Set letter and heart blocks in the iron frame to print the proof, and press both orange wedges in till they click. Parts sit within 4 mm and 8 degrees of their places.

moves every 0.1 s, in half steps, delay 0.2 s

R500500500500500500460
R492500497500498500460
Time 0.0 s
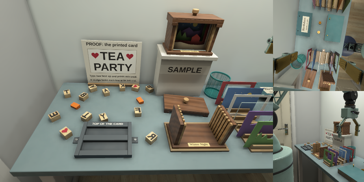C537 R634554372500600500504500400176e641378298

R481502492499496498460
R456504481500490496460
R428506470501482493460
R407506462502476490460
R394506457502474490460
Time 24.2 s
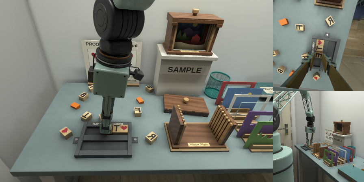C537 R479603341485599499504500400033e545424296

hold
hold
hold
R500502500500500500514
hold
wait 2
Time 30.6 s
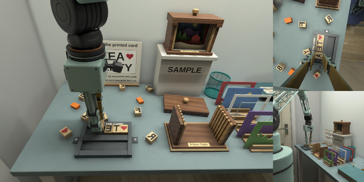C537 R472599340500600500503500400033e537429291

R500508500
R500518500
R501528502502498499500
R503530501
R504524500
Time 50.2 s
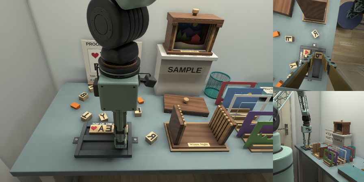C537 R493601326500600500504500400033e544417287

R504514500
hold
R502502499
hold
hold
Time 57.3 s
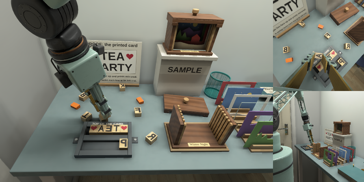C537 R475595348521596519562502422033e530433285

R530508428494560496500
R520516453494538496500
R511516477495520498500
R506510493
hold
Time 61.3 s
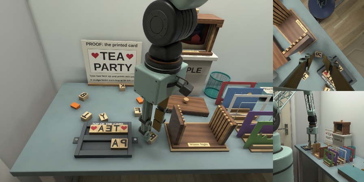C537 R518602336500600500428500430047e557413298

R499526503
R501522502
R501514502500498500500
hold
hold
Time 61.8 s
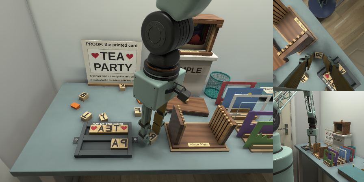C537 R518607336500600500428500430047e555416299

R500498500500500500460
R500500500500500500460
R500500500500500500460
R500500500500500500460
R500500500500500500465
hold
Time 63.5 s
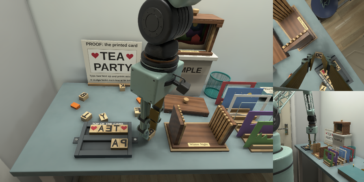C537 R514600335500600501436500424033e556412295

R391496472501434502500
R402500475500442504500
R419506479499450503500
R447512485499466503500
R470514492500482504500
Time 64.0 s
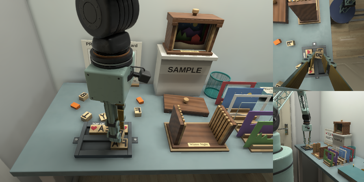C537 R487597328502600501487501401033e543418286

R488508497
R497504499
hold
hold
hold
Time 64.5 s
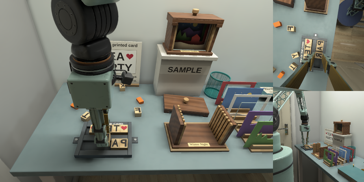C537 R479599326501600500503500400033e539421284

R500508500500498500500
R502518499
R502526499
R502528499
R503522501501500502500
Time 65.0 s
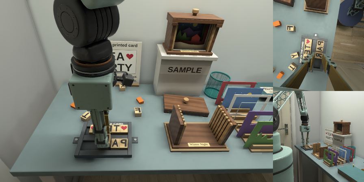C537 R479601326500600500504500400033e538422285

R503516501
hold
hold
hold
hold
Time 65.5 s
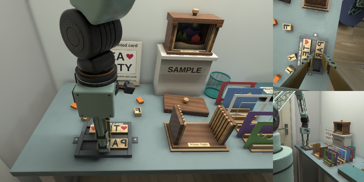C537 R480606326500600501504501400033e537425286

R500502500500500500514
hold
hold
hold
R500498500
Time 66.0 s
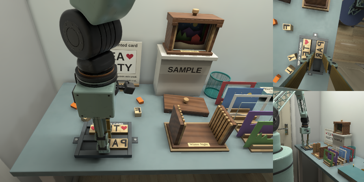C537 R480606326500600501504501400046e537425286

R500488500
R497476504499502498500
R482468522499510494500
R464468546499522489500
R448480564497530484500
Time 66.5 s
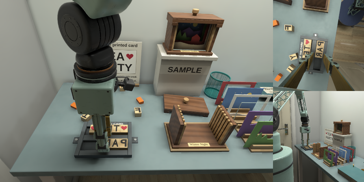C537 R479603326501600500503500400047e537424286

R440492575498536481500
R438500576498536481500
R445502570497534484500
R449502566498530487500
R455508559498526490500
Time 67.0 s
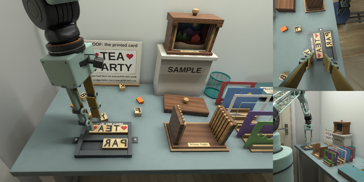C537 R465598344516599495474499403047e530441292

R460510550498524490500
R469512541498520492500
R480518527500514496500
R493516514499508498500
R498508505
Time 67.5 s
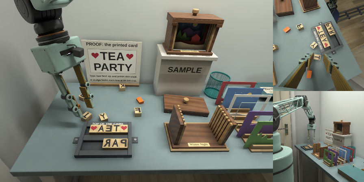C537 R455600357524596487453499412047e523472302

hold
hold
hold
hold
hold
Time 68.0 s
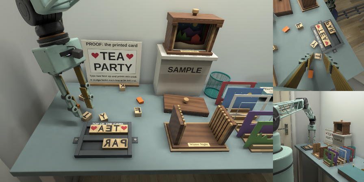C537 R454601358524596486451499413047e522478304

R502510499
R505520497502500499500
R508526498
R505522497
R504514500
hold
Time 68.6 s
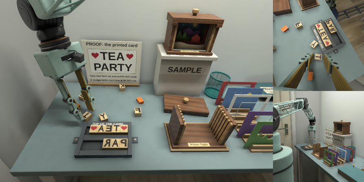C537 R455605358525596486451500413047e522478304

hold
R500498500501500502460
R500500500501500502460
R500498500500500500460
R498500501500500500460
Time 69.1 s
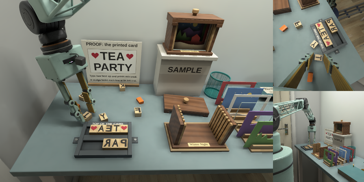C537 R456607358524596487451500413047e522478304

R500502500500500500490
R500502500500500500490
R500502500500500500490
hold
hold
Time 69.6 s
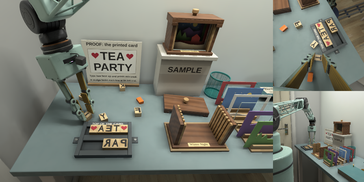C537 R456606358524596487451500413033e522477304

hold
R500488500
R501474497500504500500
R506460488500528500500
R513458481500554500500
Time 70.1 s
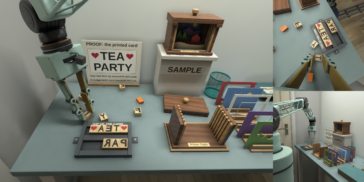C537 R456605358524596487451500413033e522477304

R518466474498572501500
R520480468498584501500
R521490466498588501500
R523492465498588501500
R524492462496588502500
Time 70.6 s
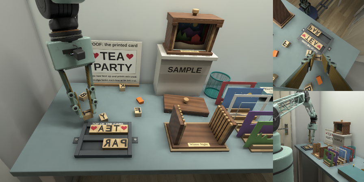C537 R460597351513597478411501455033e529461305

R524494462496590502500
R524496462498590501500
R524496462498588501500
R523496460500586500500
R521494459499586498500
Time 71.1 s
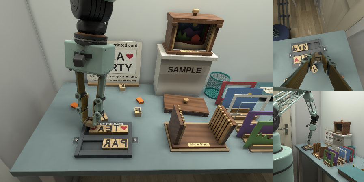C537 R466596341490596475407500536033e540440304

R521496459499586498500
R521500459499584498500
R521504459499580498500
R516506464499572498500
R510508475499552498500
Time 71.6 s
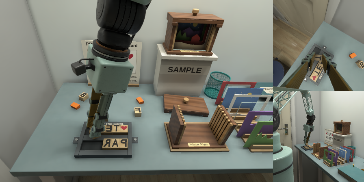C537 R472596331474596490462499592033e547421295

R506510484499532498500
R503508492499514498500
hold
hold
hold
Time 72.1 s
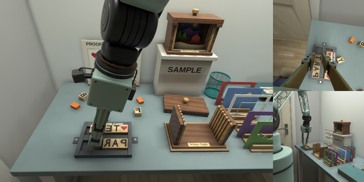C537 R474598326473596499497500600033e546416288

R500508500
R501518502
R501528502
R501530502
R501522502
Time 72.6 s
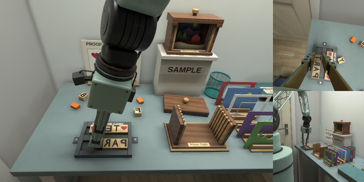C537 R474600326473596499496500600033e545417289

R503514501
R503506501
hold
R501502502
hold
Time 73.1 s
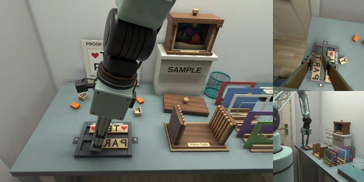C537 R474605326473596499496500600033e544421291

R500500500500500500500
hold
hold
hold
R500500500500500500514
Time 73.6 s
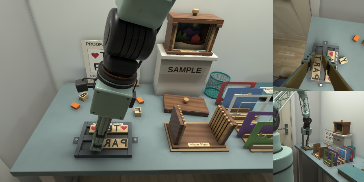C537 R475605326473596498496501600033e544421291

hold
hold
hold
hold
R500490500
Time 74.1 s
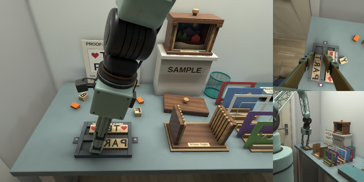C537 R474605326473596498496500600047e544421291

R502478504500498500500
R500470529497488499500
R500470560496476500500
R499482591491466500500
R499492606488458499500
R498504609490458498500
